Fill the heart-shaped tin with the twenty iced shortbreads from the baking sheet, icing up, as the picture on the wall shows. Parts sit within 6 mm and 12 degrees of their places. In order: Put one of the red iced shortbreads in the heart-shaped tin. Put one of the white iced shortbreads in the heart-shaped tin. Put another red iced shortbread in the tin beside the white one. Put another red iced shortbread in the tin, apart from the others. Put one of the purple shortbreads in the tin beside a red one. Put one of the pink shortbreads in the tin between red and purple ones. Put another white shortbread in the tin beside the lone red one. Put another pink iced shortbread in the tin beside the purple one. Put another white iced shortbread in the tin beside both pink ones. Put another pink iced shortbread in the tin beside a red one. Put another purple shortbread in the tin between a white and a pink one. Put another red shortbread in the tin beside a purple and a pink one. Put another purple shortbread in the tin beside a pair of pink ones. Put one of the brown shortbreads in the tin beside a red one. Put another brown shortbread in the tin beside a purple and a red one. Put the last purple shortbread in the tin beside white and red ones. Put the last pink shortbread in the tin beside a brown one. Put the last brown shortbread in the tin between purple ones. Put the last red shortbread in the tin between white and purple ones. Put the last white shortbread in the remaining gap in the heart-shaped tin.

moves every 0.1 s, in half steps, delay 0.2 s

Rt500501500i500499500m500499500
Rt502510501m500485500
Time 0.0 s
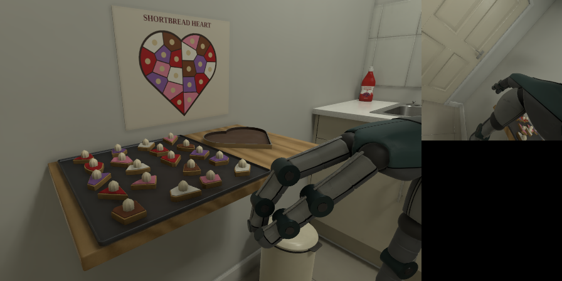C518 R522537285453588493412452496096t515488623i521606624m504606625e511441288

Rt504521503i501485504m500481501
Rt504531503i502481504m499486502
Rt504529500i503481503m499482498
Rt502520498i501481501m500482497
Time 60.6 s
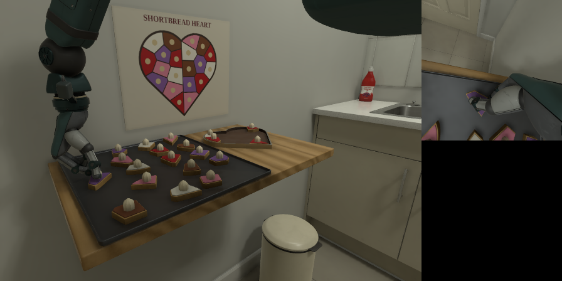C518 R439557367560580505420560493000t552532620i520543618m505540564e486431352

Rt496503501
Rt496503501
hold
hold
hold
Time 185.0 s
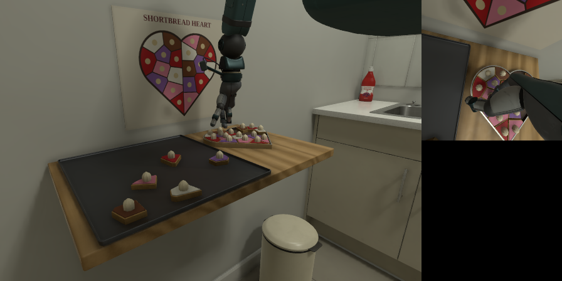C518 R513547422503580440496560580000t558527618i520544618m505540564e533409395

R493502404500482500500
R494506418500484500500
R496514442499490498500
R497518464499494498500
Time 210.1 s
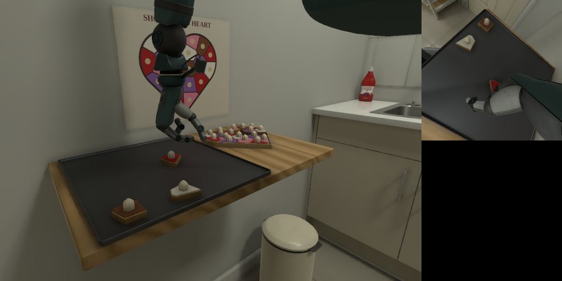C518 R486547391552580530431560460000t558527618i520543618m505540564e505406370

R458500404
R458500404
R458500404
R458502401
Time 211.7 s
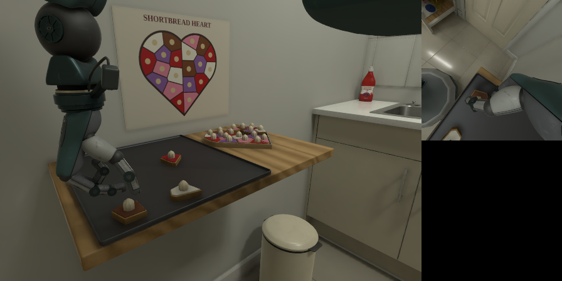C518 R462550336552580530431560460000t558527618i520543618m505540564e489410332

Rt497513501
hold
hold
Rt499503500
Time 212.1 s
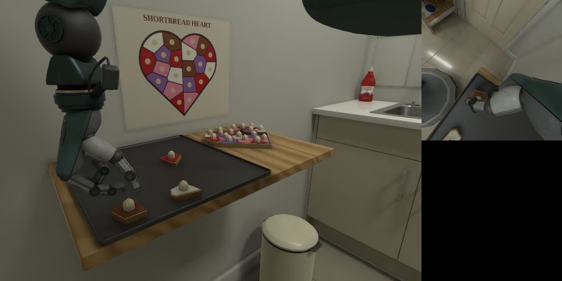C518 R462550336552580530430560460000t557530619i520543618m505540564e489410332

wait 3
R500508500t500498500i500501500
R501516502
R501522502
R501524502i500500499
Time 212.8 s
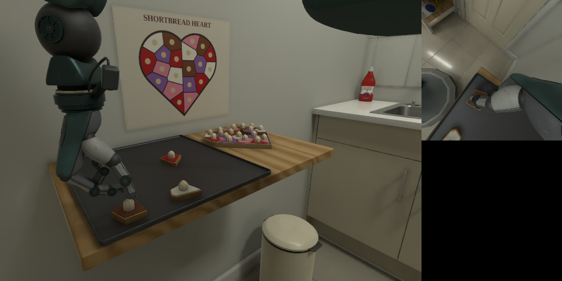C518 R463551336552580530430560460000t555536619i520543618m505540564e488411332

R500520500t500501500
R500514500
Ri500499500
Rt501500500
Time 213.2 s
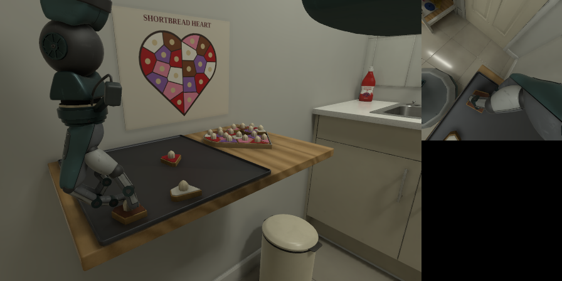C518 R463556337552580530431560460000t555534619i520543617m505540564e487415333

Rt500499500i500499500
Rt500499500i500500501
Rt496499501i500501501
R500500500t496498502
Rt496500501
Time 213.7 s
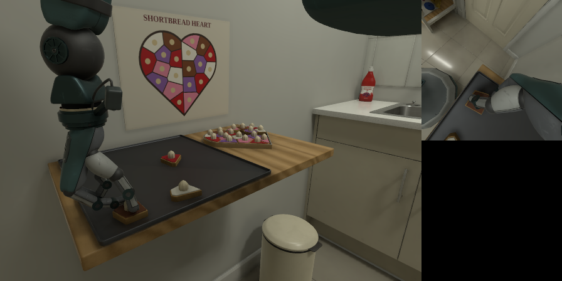C518 R463557337552580530430560460000t555534619i520542618m505540564e486415333

Rt496500501i500501500
Rt496499501
Rt496500501
Rt497503501
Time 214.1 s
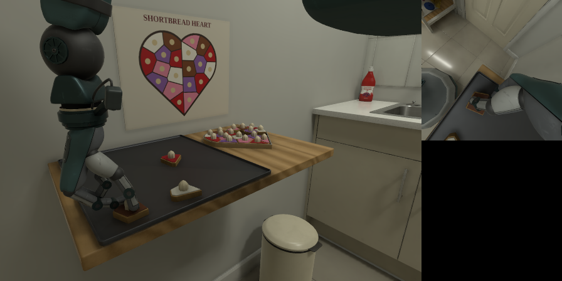C518 R463557337552580530430560460000t551533621i520542617m505540564e486415333

Rt497504500i500502501
Rt497504500
Rt497504500
hold
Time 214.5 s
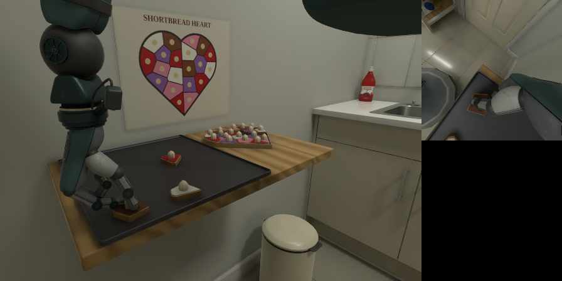C518 R463556337552580530430560460000t548534622i520543618m505540564e486415333

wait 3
R500500500
R500498500
R500494500
R500486500
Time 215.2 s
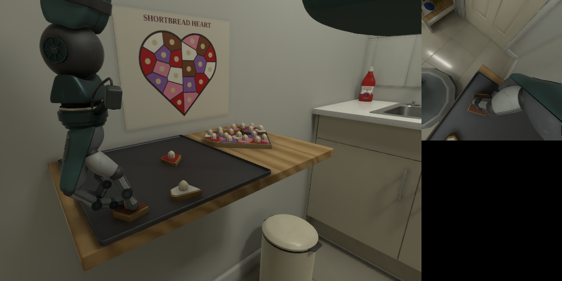C518 R463556337552580530430560460000t547535622i520544618m505540564e486415333

R500478500
R501468502
R502462503499502498500
R509466511499510498500
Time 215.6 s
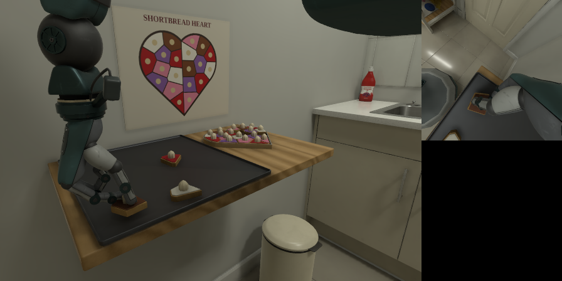C518 R462554337552580530430560460000t547536622i520545619m505540564e487413332

R516472523500520500500
R526480546500536500500
R538488564500552500500
R549494581500566500500
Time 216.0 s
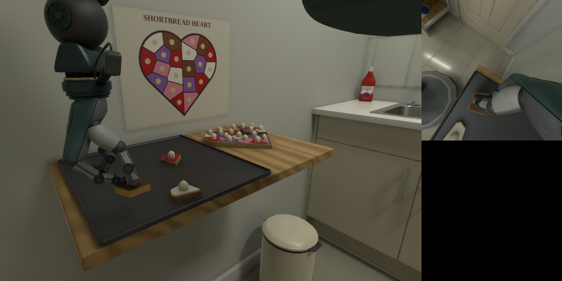C518 R464546339554580526428560466000t547536622i520545619m505540564e491406334

R556498591499574498500
R560498596499576498500
R561500594500578500500
R563500593500578500500
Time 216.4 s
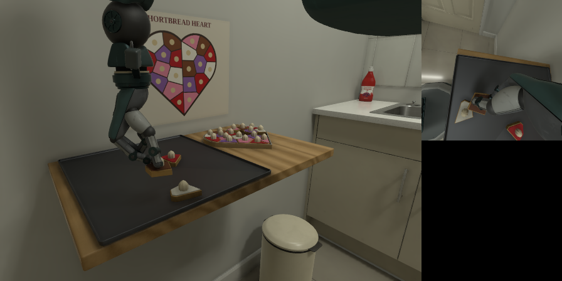C518 R474545354560580499420560502000t547536622i520545619m505540564e496403348

R563500593500576500500
R564500595500576500500
R566500593500578500500
R566500593500578500500
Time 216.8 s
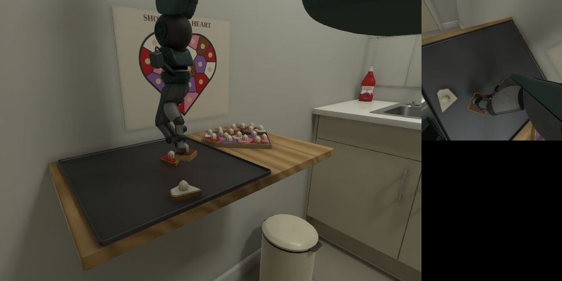C518 R489545375547580462438561549000t547536622i520545619m505540564e505402366

R564500592501576502500
R566500591501576502500
R566500588500578500500
R566500588500578500500
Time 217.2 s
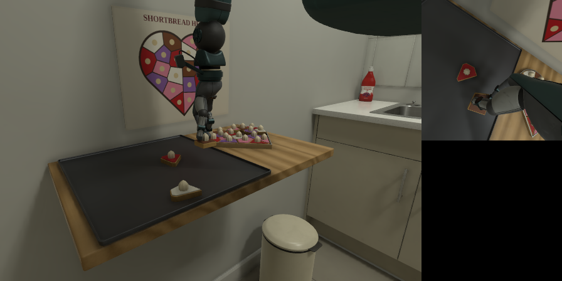C518 R500545392523580444470560574000t547536622i520545619m505540564e518402381

R566500588500576500500
R565500586500576500500
R565500586500578500500
R565500583500578500500
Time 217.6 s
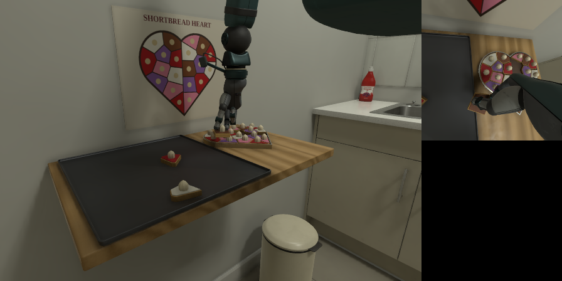C518 R515545413485580441521560577000t547536622i520545619m505540564e532403391

R564500582503576500500
R557502572503566500500
R545506561500556500500
R531512542500540500500
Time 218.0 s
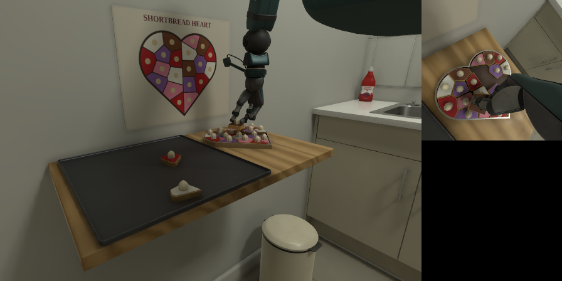C518 R528545432455580460559560554000t547536622i520545619m505540564e545405397

R520516525500526500500
R509510511
R502504503
R500500500502500499500
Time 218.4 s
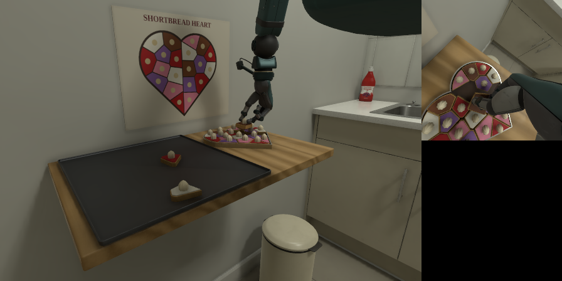C518 R533547440446580472571560536000t547536622i520545619m505540564e550409401

hold
R500500500500502500500
R499502498500508500500
R499504498500516500500
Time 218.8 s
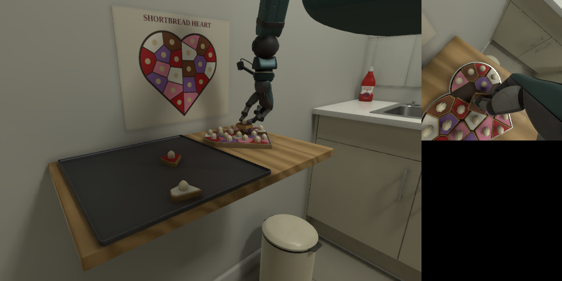C518 R533547440446580473571560536000t547536622i520545619m505540564e551410401

R499508498500520500500
R499512498500520500500
R500518500500512500500
R500524500
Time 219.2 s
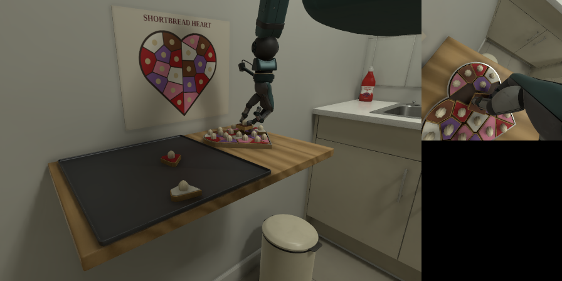C518 R533548440444580478575560529000t547536622i520545619m505540564e550410401

R500524500
R500522500
R500516497
R502512496
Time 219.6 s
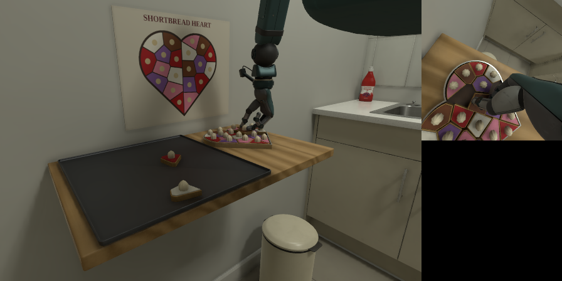C518 R533553440443580481576560525000t547536622i520545619m505540564e550414403

R502508496
R502506499
hold
hold
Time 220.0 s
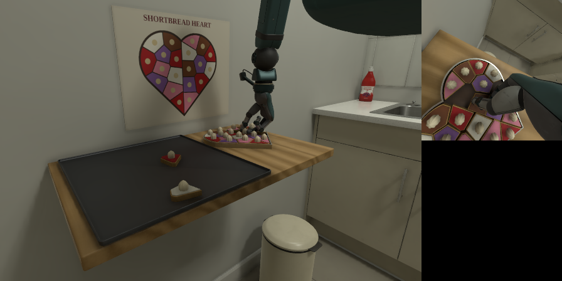C518 R533556440443580481576560525000t547536622i520545618m505540564e550416404

Rt503499499i500498500
Ri500498499
Rt503499499
Rt503499499
Rt502499499
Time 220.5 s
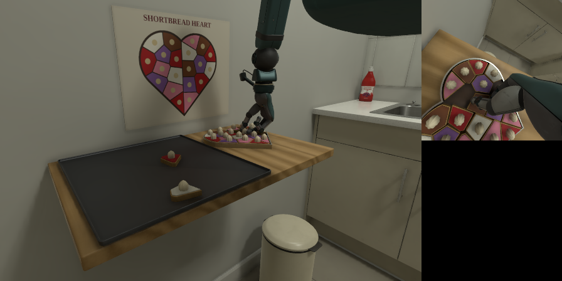C518 R533556440443580481576560525000t549535621i520543618m505540564e550416404

Rt500499500i500501501
Rt500499500
Rt500499499i500501500
Rt500499500
Rt500498500
hold
Rt500498500
Rt506495498
R500498497
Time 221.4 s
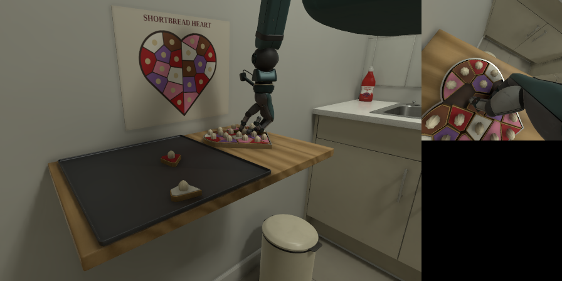C518 R533556440443580481576560525000t551532620i520543617m505540564e550416404

R500494497
R500486497
R502480499t501499500
R500472500
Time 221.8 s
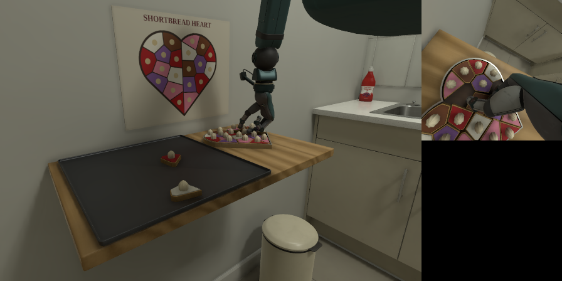C518 R533555439443580481576560525000t557528618i520543617m505540564e550416403

R499468498
R491472492500498500500
R481482482500494500500
R464490467500490500500
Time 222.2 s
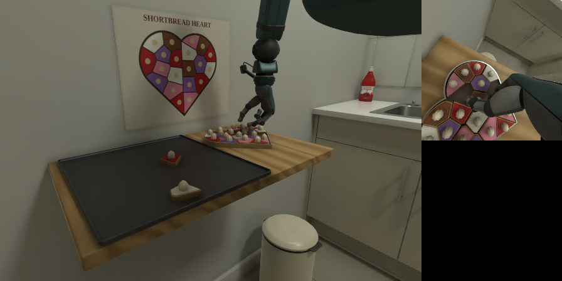C518 R533549439443580481576560525000t558527618i520543617m505540564e550411401

R451494454500486500500
R442496442500482500500
R434498435500480500500
R430498433500478500500
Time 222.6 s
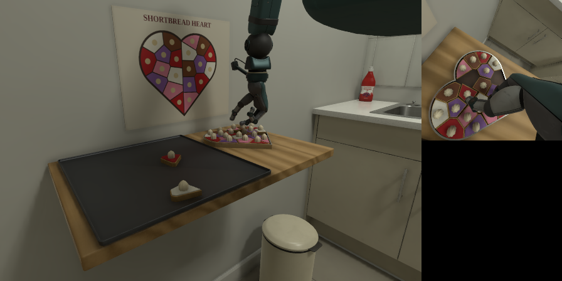C518 R525547431445580477574560531000t558527618i520543617m505540564e545407398

R430500433500478500500
R430500430500478500500
R430500430500480500500
R430500433500480500500
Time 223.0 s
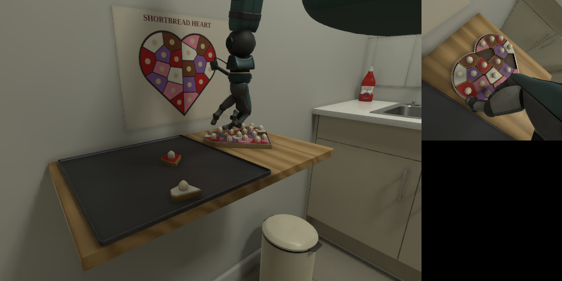C518 R510547416449580468568560543000t558527618i520543617m505540564e534404393

R428500434500478500500
R430500433499478498500
R431500432499480498500
R439502438500482500500
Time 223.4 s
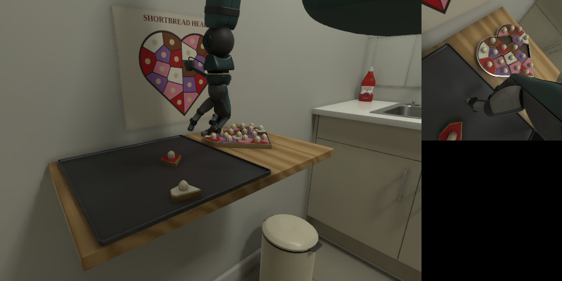C518 R495547401455580461560560553000t558527618i520543617m505540564e521404385

R449506451500484500500
R464514467500488500500
R478518479
R490514490500498500500
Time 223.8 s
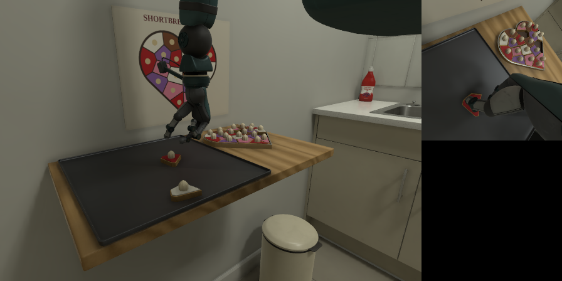C518 R483548389460580455553560560000t558527618i520543617m505540564e511404376

hold
hold
hold
Rt501493499
Rt498508501
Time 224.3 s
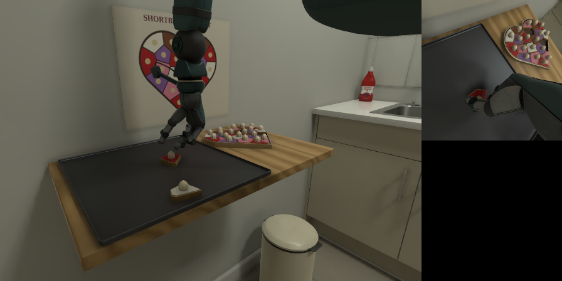C518 R481551387461580454552560561000t558527618i520543617m505540564e508407375

Rt497512501
hold
Rt499505500
hold
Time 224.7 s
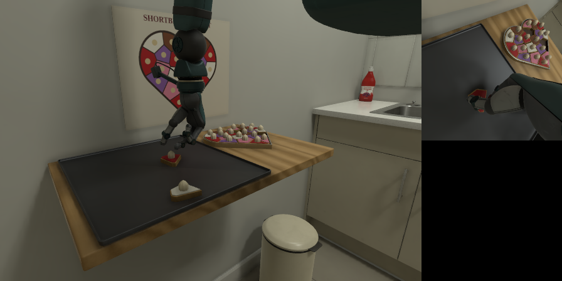C518 R481550387461580454552560561000t556534619i520543617m505540564e508407375

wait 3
R500506500t500498500
R500514500
R502522499
R500524500
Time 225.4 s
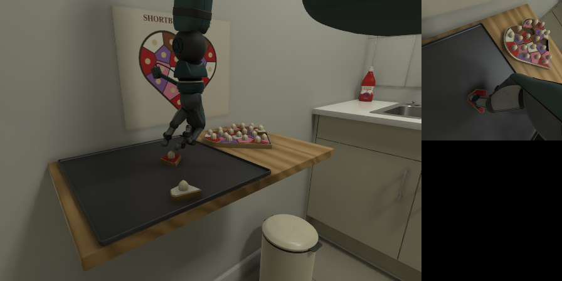C518 R481551387461580454552560561000t556536619i520543617m505540564e508407375

R500520500
R500514500
R500506500
hold
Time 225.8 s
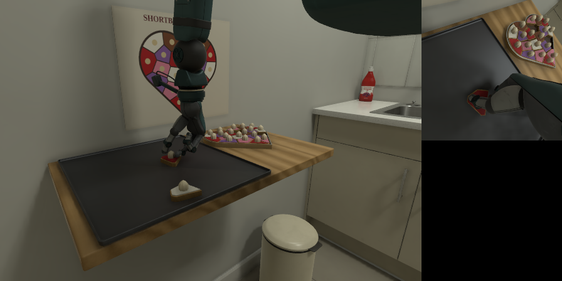C518 R481556387461580454552560561000t556535619i520543617m505540564e507411376

hold
Rt496498501
hold
Rt496501501
Rt496503501
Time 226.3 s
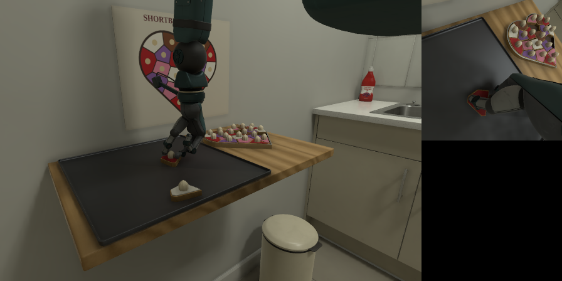C518 R481556387461580454552560561000t555534619i520543617m505540564e506412376

Rt496503501
Rt496501501
Rt496500501
Ri500499500
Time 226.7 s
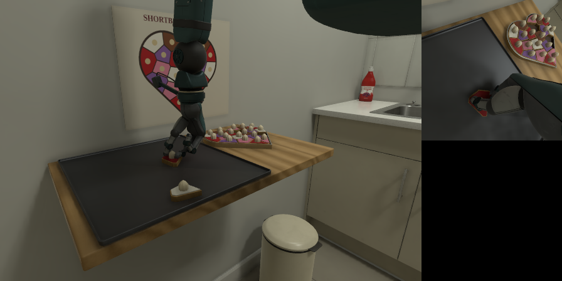C518 R481556387461580454552560561000t549536621i520543618m505540564e506412376

Rt497501501
Rt497504500
hold
hold
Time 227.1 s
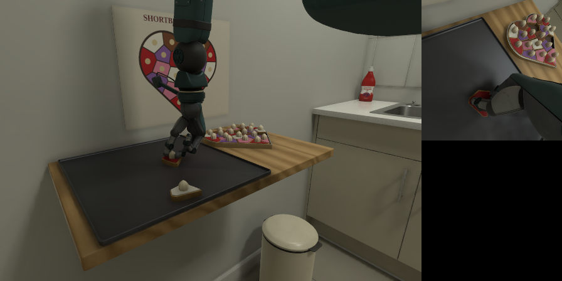C518 R481556387461580454552560561000t548535621i520543618m505540564e506412376

R500502500
hold
R501498502
R501494502
R500486500
R500478500
R500468500
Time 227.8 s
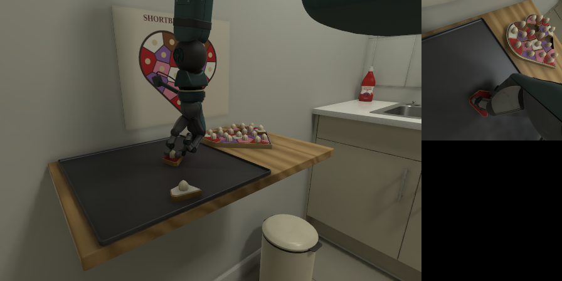C518 R481556387461580454552560561000t547537621i520543618m505540564e507411376

R501462502
R510464510
R525472519
R543480535
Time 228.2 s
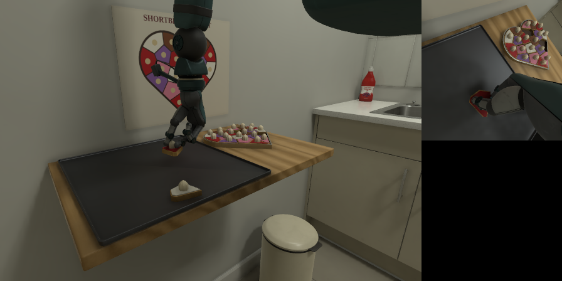C518 R481549387461580454552560561000t547537621i520543618m505540564e509406374

R560488547
R575494560
R584498569
R588500571
